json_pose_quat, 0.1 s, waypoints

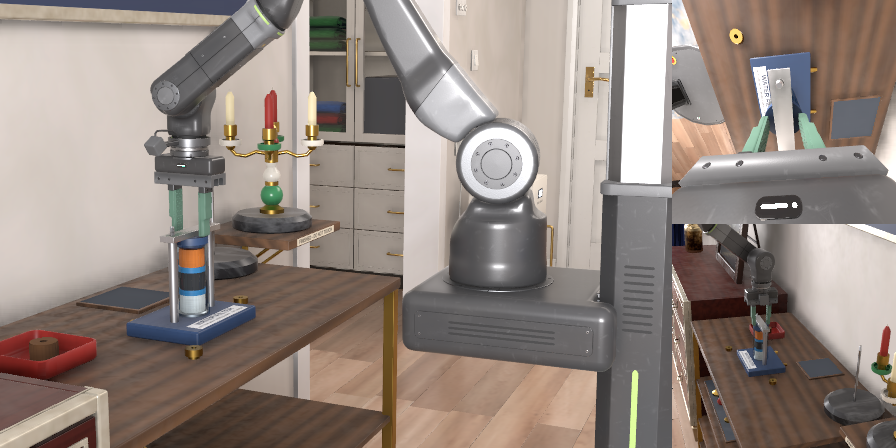R 591 37 174, 1 0 -100, 100 -2 1, 42. Base. Camera -297 1435 476, 40 -90 -18, -91 -41 0
{"arm": {"position": [0.591, 0.037, 0.174], "rotation": [0.001, 0.713, 0.701, 0.003], "gripper": 0.042}, "base": [0.000, 0.000, 0.000]}

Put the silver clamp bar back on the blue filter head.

{"arm": {"rotation": [0.003, 0.713, 0.701, 0.001]}}
